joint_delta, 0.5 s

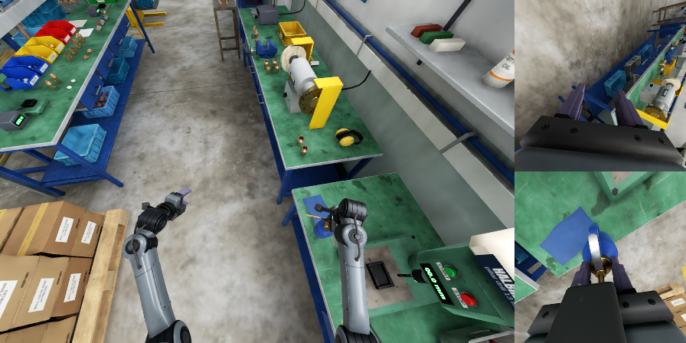R joints -5 2 7 109 8 -105 88, 395 -312 199, 0 0 -100, -97 22 0, 39. L joints -3 -5 29 107 -46 -56 -93, 512 322 236, 69 -12 -72, 66 -32 68, 55. Torso joints 643. Base. Head 0 60. Camera 226 0 959, 50 0 -87, 0 -100 0

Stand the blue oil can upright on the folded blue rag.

R659520528284511557489461 L500500501500498500501500 B500500500 E501500
